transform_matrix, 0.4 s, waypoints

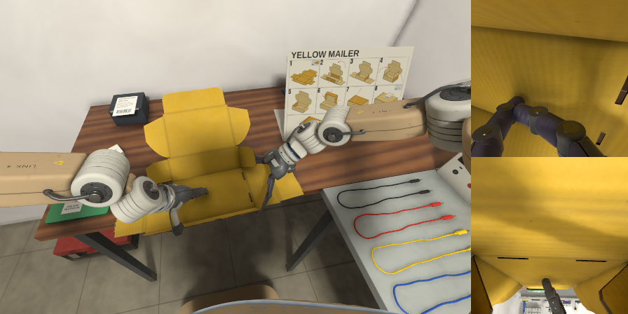R 426 -114 870, -4 72 -69, -100 -5 0, 126, tips 0 -97 130, 0 95 133. L 416 48 870, 44 -33 -83, -3 92 -38, 0, tips 0 -27 136, 0 -35 156. Base. Camera 95 -17 1407, 63 -12 -76, -19 -98 0
right matrix: 0.031 -0.999 -0.036 0.426 -0.691 -0.047 0.722 -0.114 -0.722 0.003 -0.691 0.870; gripper: 0.126; thumb: 0.000 -0.097 0.130; index: 0.000 0.095 0.133
left matrix: -0.898 -0.027 0.440 0.416 -0.191 0.923 -0.333 0.048 -0.397 -0.383 -0.834 0.870; gripper: 0.000; thumb: 0.000 -0.027 0.136; index: 0.000 -0.035 0.156
base: 0.000 0.000 0.000

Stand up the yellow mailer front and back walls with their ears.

right matrix: 0.035 -0.999 -0.040 0.424 -0.668 -0.053 0.742 -0.110 -0.743 0.000 -0.669 0.877; thumb: 0.000 -0.087 0.137; index: 0.000 0.078 0.142
left matrix: -0.910 -0.015 0.415 0.409 -0.153 0.941 -0.301 0.050 -0.386 -0.337 -0.859 0.856; thumb: 0.000 -0.032 0.133; index: 0.000 -0.004 0.150
